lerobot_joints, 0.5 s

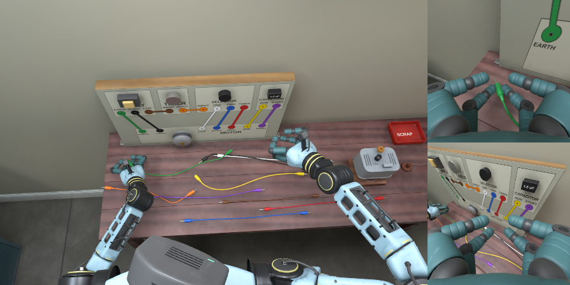R joints 36 119 -34 134 134 -14 65, 476 -284 1139, 78 46 -42, 51 -86 0, 25, tips 19 -21 109, 19 21 110, -19 17 131, -19 -17 131. L joints 3 20 -28 112 -34 -67 150, 548 229 867, 84 33 -43, 37 -93 0, 25, tips 19 20 109, 19 -21 109, -19 -12 133, -19 12 134. Torso joints 687. Base. Camera 25 -70 1996, 46 -2 -89, -5 -100 0
{"right_j1.pos": 36.2, "right_j2.pos": 119.5, "right_j3.pos": -34.3, "right_j4.pos": 133.8, "right_j5.pos": 133.8, "right_j6.pos": -14.3, "right_j7.pos": 65.2, "right_grip.pos": 22, "right_thumb_x.pos": 18.6, "right_thumb_y.pos": -20.7, "right_thumb_z.pos": 109.2, "right_index_x.pos": 18.6, "right_index_y.pos": 20.6, "right_index_z.pos": 109.5, "right_middle_x.pos": -18.6, "right_middle_y.pos": 16.7, "right_middle_z.pos": 131.1, "right_ring_x.pos": -18.6, "right_ring_y.pos": -16.7, "right_ring_z.pos": 131.1, "left_j1.pos": 2.7, "left_j2.pos": 20.1, "left_j3.pos": -28.4, "left_j4.pos": 112.3, "left_j5.pos": -34.5, "left_j6.pos": -67.1, "left_j7.pos": 150.5, "left_grip.pos": 23, "left_thumb_x.pos": 18.6, "left_thumb_y.pos": 20.4, "left_thumb_z.pos": 109.4, "left_index_x.pos": 18.6, "left_index_y.pos": -21.1, "left_index_z.pos": 109.4, "left_middle_x.pos": -18.6, "left_middle_y.pos": -12.0, "left_middle_z.pos": 132.9, "left_ring_x.pos": -18.6, "left_ring_y.pos": 12.0, "left_ring_z.pos": 133.7, "t1.pos": 686.9, "forward.pos": 0.0, "left.pos": 0.0, "turn_left.pos": 0.0}

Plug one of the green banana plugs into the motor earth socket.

{"right_j1.pos": 36.2, "right_j2.pos": 119.4, "right_j3.pos": -34.3, "right_j4.pos": 133.8, "right_j5.pos": 133.8, "right_j6.pos": -14.3, "right_j7.pos": 65.2, "right_grip.pos": 23, "right_thumb_x.pos": 18.6, "right_thumb_y.pos": -21.0, "right_thumb_z.pos": 108.9, "right_index_x.pos": 18.6, "right_index_y.pos": 20.5, "right_index_z.pos": 109.7, "right_middle_x.pos": -18.6, "right_middle_y.pos": 16.3, "right_middle_z.pos": 130.9, "right_ring_x.pos": -18.6, "right_ring_y.pos": -16.3, "right_ring_z.pos": 130.9, "left_j1.pos": 2.2, "left_j2.pos": 30.3, "left_j3.pos": -26.4, "left_j4.pos": 121.7, "left_j5.pos": -15.1, "left_j6.pos": -59.9, "left_j7.pos": 138.5, "left_grip.pos": 23, "left_thumb_x.pos": 18.6, "left_thumb_y.pos": 19.9, "left_thumb_z.pos": 108.8, "left_index_x.pos": 18.6, "left_index_y.pos": -21.3, "left_index_z.pos": 109.5, "left_middle_x.pos": -18.6, "left_middle_y.pos": 3.4, "left_middle_z.pos": 126.2, "left_ring_x.pos": -18.6, "left_ring_y.pos": -0.7, "left_ring_z.pos": 129.0, "t1.pos": 686.9, "forward.pos": 0.0, "left.pos": 0.1, "turn_left.pos": 0.0}
